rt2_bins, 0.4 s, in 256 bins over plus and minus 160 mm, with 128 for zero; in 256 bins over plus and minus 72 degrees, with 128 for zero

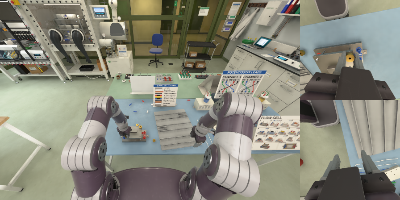R 334 -316 174, 1 0 -100, 100 0 1, 64. L 415 185 100, 0 0 -100, 34 94 0, 25. Base. Camera 24 -2 868, 72 -1 -69, -1 -100 0

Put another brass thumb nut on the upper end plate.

0 128 128 128 128 128 128 81 128 128 127 128 129 106 205 128 128 128
